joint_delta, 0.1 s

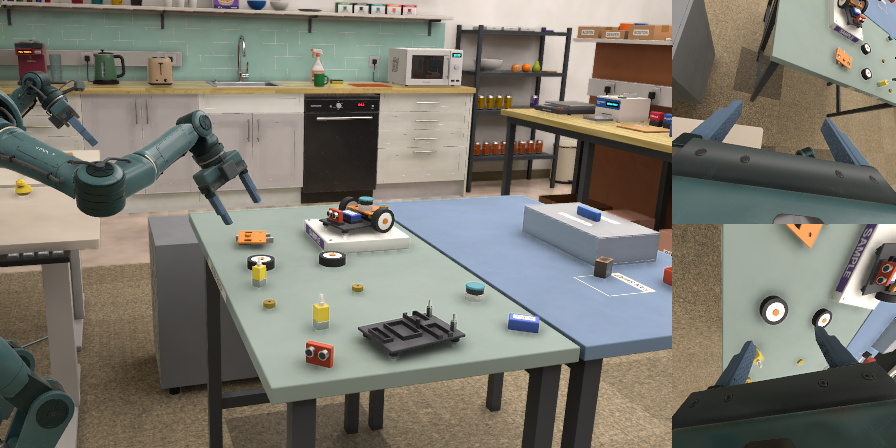R joints 51 62 -40 100 -129 90 -70, 531 -428 141, 41 -24 -88, 91 13 39, 82. L joints 34 47 -8 125 -106 91 23, 454 212 220, 48 -49 -72, -45 -85 27, 110. Torso joints 354. Base. Camera -324 -1715 535, 64 72 -27, 75 -66 3

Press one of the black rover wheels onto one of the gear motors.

R535475433451464486279500 L480562525480477534509500 T499
